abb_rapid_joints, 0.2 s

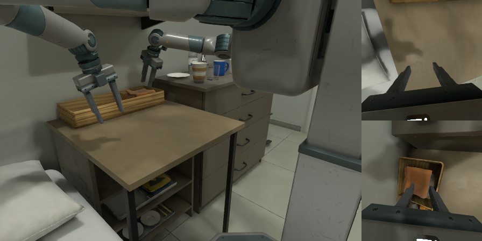R joints 68 21 -63 69 -131 82 -49, 836 -167 894, 40 0 -92, -92 -1 -40, 50. L joints 98 50 -116 113 94 -56 56, 545 221 883, 0 -26 -97, -5 -96 26, 75. Torso joints 715. Base. Camera -176 597 1160, 65 -67 -37, -72 -70 -1
T_ROB_R: MoveAbsJ [68.4,21.0,-62.9,69.3,-131.4,81.5,-49.2], vmax, fine, tool0;
T_ROB_R: g_MoveTo 49.9;
T_ROB_L: MoveAbsJ [97.5,50.4,-116.1,113.2,94.4,-56.4,55.8], vmax, fine, tool0;
T_ROB_L: g_MoveTo 75.5;
Set_torso [715.2];
Set_base [0.0,0.0,0.0];

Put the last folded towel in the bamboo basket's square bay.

T_ROB_R: MoveAbsJ [68.2,23.5,-62.7,76.2,-131.9,83.9,-45.9], vmax, fine, tool0;
Set_base [0.0,0.1,0.0];
